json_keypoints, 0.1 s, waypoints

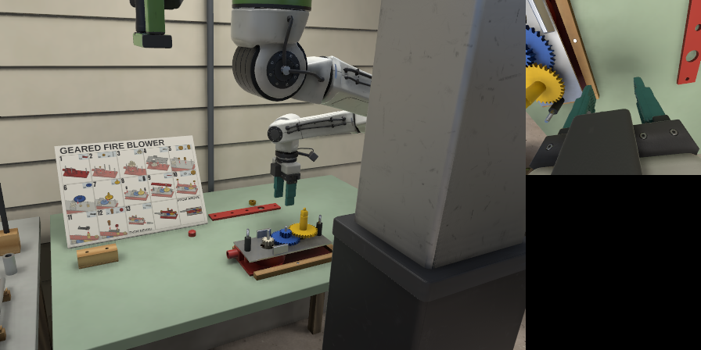R 661 -238 118, 0 0 -100, 100 2 0, 60. Base. Camera -366 351 609, 84 -42 -33, -43 -90 4
{"arm": {"points": [661.6, -238.7, 238.4, 621.5, -239.0, 118.5, 701.2, -237.5, 118.4]}, "base": [0.0, 0.0, 0.000]}

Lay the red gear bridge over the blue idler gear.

{"arm": {"points": [754.4, -204.8, 214.8, 714.8, -205.4, 94.8, 794.5, -203.7, 94.9]}, "base": [-0.3, 0.2, 0.000]}
